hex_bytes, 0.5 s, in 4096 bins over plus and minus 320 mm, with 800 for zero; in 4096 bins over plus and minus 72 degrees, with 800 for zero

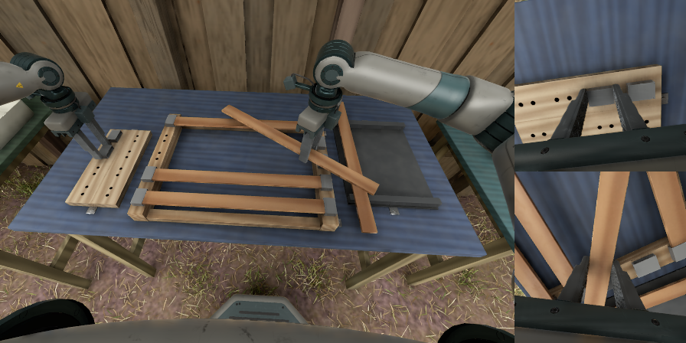R 145 494 425, -1 100 -1, 62 1 79, 37. L -494 541 481, 0 100 0, 6 0 100, 44. Base. Head 3 54. Camera 576, 0 81 59, 100 0 0

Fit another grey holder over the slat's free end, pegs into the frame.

A9E69A81580480452AC9480380278B800800800BBB800800800800800
